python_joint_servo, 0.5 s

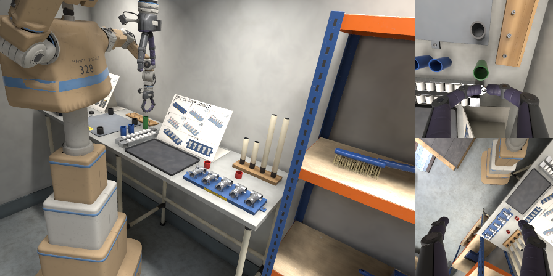R joints 149 12 -121 86 -84 58 61, 364 -187 541, 0 0 -100, 0 100 0, 126, tips 0 -74 146, 0 74 147. L joints 62 96 -103 102 -49 -5 -23, 165 576 118, 0 0 -100, 44 90 0, 5, tips 0 12 130, 0 -10 130. Torso joints 698. Base. Camera 597 -1042 670, -1 92 -39, 99 6 10
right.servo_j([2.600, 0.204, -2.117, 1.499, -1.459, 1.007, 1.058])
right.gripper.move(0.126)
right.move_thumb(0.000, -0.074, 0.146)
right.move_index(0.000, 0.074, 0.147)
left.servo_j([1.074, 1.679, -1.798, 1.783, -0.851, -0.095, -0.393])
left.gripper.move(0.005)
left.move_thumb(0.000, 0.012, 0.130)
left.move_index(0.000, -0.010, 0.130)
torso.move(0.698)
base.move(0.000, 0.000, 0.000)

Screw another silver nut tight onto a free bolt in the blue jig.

right.servo_j([2.601, 0.205, -2.115, 1.501, -1.459, 1.006, 1.060])
left.servo_j([1.119, 1.424, -1.689, 1.966, -1.063, -0.273, 0.582])
left.gripper.move(0.000)
left.move_thumb(0.000, 0.007, 0.127)
left.move_index(0.000, -0.003, 0.126)
